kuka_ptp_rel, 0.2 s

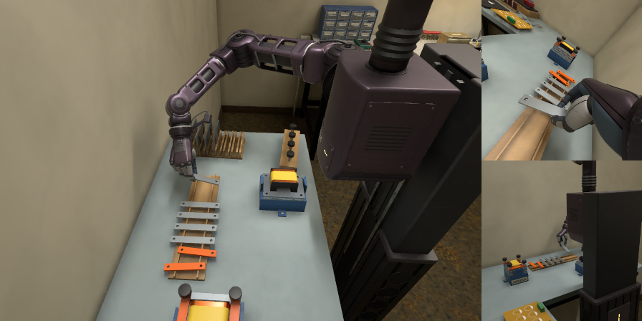R joints 87 42 -112 92 131 -49 -62, 443 -83 106, -19 3 -98, -2 100 4, 7, tips 13 25 104, 13 53 105, 5 38 52, -8 34 48, -18 34 43. Torso joints 744. Base. Camera 279 477 662, 4 -75 -66, -100 -6 1

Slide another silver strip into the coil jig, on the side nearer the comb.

PTP_REL {A1 3.45, A2 1.13, A3 0.78, A4 2.14, A5 0.41, A6 -2.15, A7 2.73}
GRIP(0.0)
SET_ring({ring_x 0.1, ring_y 0.9, ring_z -0.9})
SET_little({little_x -0.4, little_y 1.2, little_z -0.6})
SET_torso({t1 1.1})
